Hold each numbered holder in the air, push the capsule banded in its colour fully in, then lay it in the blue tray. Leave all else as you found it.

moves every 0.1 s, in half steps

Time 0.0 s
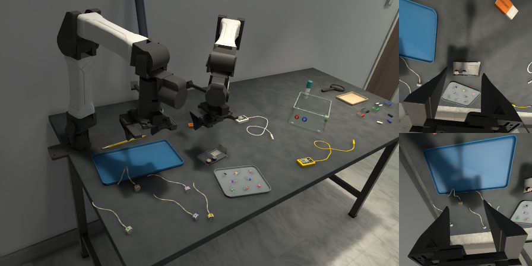C532 R474625432501600500581499558075 L520633469499600499583501556075

R500500500500500500495 L500500500500500500495
R501500498498500499500 L501500498498504499500
R503502497497502497495 L504500495496510499495
R505504491491504495500 L515502484494520498500
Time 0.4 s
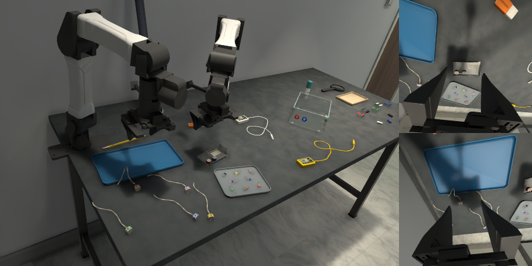C532 R474625432501600500581499558065 L520633469499600499583502556075

R505508485488506492495 L532504470490530497500
R504516472485506489500 L553508451489540496495
R505522462481504488495 L575514433487546496500
R508530452479504485500 L590516419486550498495
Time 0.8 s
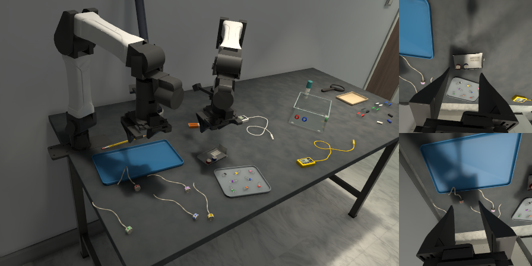C532 R473627430504600495583500556055 L527634463499600495590503544060

R514536448477502485495 L598516411486552498500
R515538444477502485500 L603516410488552498495
R518540443479502485495 L601518416490552497500
R518540443480502483500 L602520418492552498495
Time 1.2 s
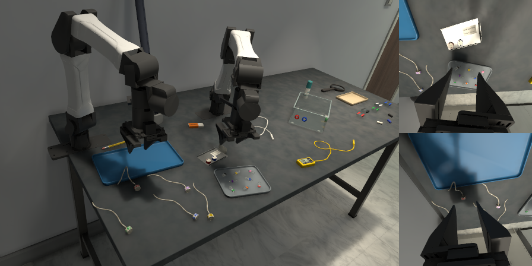C532 R473633424508599487584500554045 L542637448499599488597503525050

R516542442480502483495 L603526423494552498500
R517544445480500483500 L602530425494552498495
R516544446479500485495 L598536425494554498500
R517544451477500485500 L588540431492554498495
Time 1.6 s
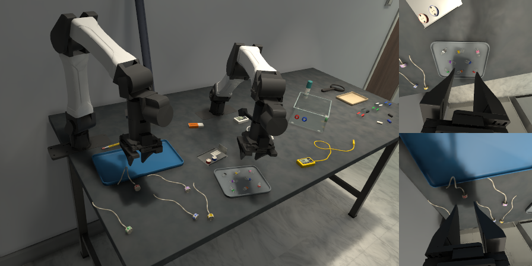C532 R473641418513597481585499552035 L558641435499599483600502506040

R518544455477502485495 L576540435489554496500
R518540462478504483500 L556538454490550499495
R520534468480506483500 L535534467492546500500
R518524474 L518526481494538500495
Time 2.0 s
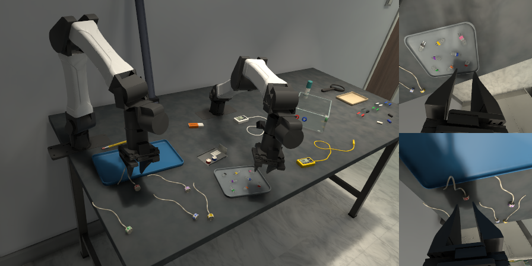C532 R474647415517595474586498551030 L567646429497598480599500485030

R519514479487504488500 L507518490498528501500
L501512496499518502495
hold
L499506498499508502497
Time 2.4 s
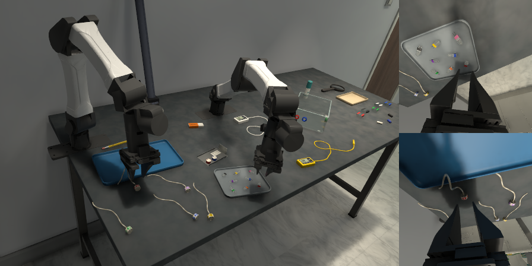C532 R476649414520594471586497551030 L568648428495598480597500477022

L498504499
hold
hold
R499506496 L502506494500502500500
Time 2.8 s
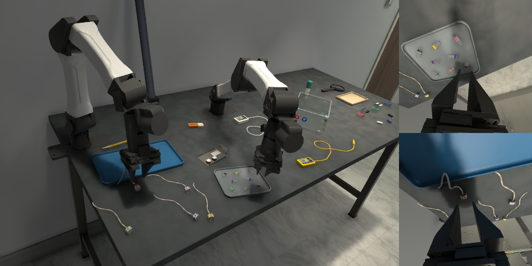C532 R476649413521593471586497551030 L568648429495598480597500476022

R498516493 L504514493501502498500
R498528493 L505526491501504496500
R500538492496504499500 L503538497505504497500
R503540490 L506542495
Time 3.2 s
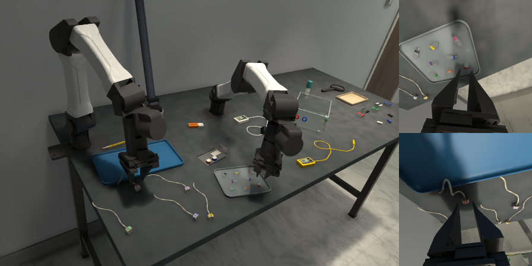C532 R475653414520594471586497550030 L568651428495598482597501475022

R505536489 L506542494503504497500
R507528490 L506536495
R509520490493502496500 L506526495
L506518495
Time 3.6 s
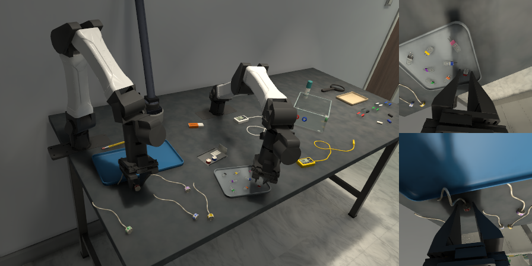C532 R475657414520593470586498550030 L568657428495599484597501475022

R507508492
hold
R504502493
L505502497499502498495
